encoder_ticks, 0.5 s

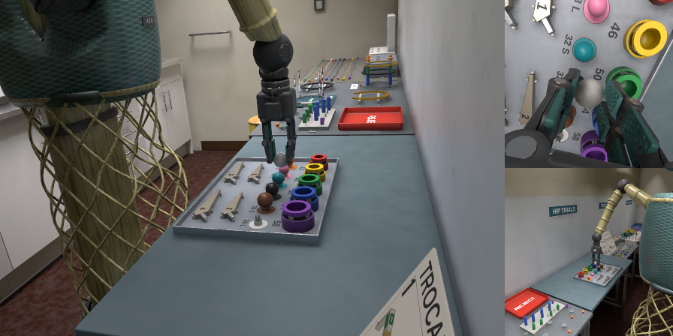R joints 121 23 16 113 -72 -27 -35, 649 -240 113, 0 0 -100, 100 7 0, 32. Torso joints 819. Base. Camera 919 -1125 431, -34 87 -35, 94 33 -9
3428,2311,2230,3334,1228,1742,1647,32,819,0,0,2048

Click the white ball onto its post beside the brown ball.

3447,2443,2165,3314,1213,1724,1509,23,820,0,0,2048
